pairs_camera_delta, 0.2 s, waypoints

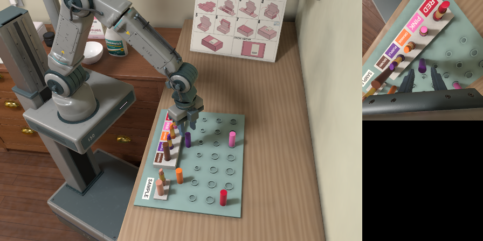R 21 30 1099, 6 69 72, 78 -49 40, 37. Camera 912, -6 -69 -72

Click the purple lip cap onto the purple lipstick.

position x=+1 y=+19 z=+18 rotation rx=+0.3 ry=-0.1 rz=+0.1
